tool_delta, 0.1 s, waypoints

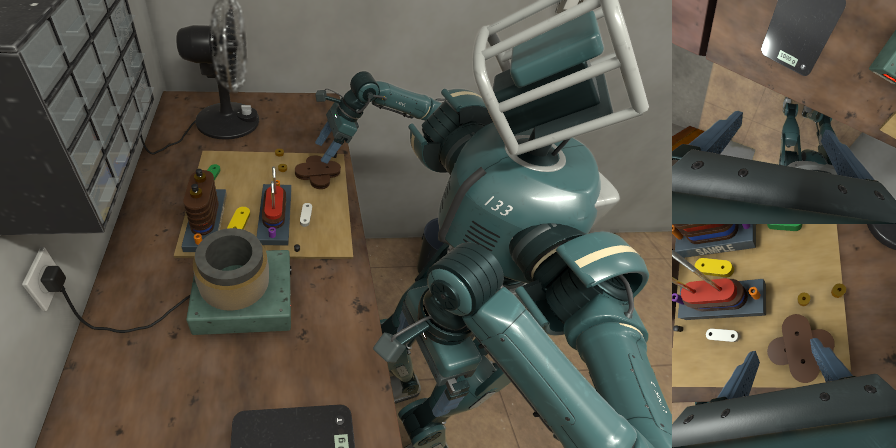R 11 730 981, -47 88 -11, -21 1 98, 72. L 158 569 274, 0 100 1, -30 -1 95, 110. Base. Camera 1747, 5 72 69, 100 -6 0

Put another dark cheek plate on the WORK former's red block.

R457521536500500500500 L500500501501500500500 B501500500
